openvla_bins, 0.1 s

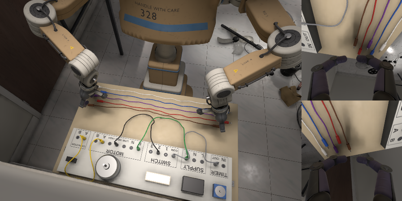R -293 -3 900, -24 40 88, -42 78 -47, 21, tips 0 -19 130, 0 19 131. L 307 95 833, 31 49 82, -1 -86 52, 21, tips 0 19 130, 0 -19 131. Base. Camera 890, -4 -45 -89

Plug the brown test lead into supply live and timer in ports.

123 130 142 138 115 129 44 128 128 128 128 128 128 130 131 138 132 143 125 43 128 128 128 128 128 128 128 128 128
